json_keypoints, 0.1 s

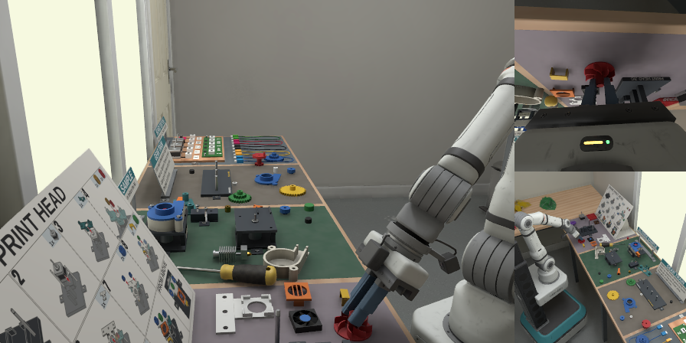R 421 6 830, 53 -13 -84, 23 97 0, 14. Camera 813 446 1244, -43 -85 -31, -90 44 1
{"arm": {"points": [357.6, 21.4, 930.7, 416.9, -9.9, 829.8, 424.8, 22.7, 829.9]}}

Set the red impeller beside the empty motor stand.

{"arm": {"points": [357.9, 21.3, 934.8, 418.5, -3.4, 833.7, 423.2, 16.2, 833.8]}}
